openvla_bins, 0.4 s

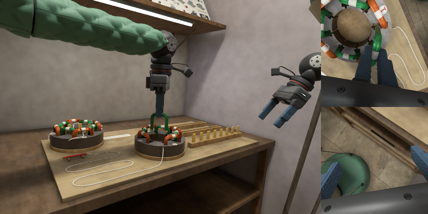R 359 40 649, -59 79 18, 10 -14 98, 110. L -3 19 637, -5 99 15, -14 15 -98, 11. Base. Camera 1115, 6 -99 -15

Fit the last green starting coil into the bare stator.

128 128 129 128 128 128 255 124 145 127 128 130 130 0 128 128 128
